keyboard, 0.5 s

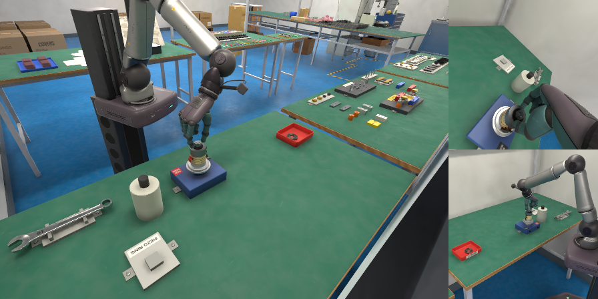R -63 385 580, 0 100 1, -69 1 -73, 16, tips 15 25 124, 15 69 126, 6 43 71, -10 39 64, -21 39 59. Base. Camera 542, 2 58 82, 100 -4 0

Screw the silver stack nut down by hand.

> w1 q49 middle 0 0 1 ring 0 1 2
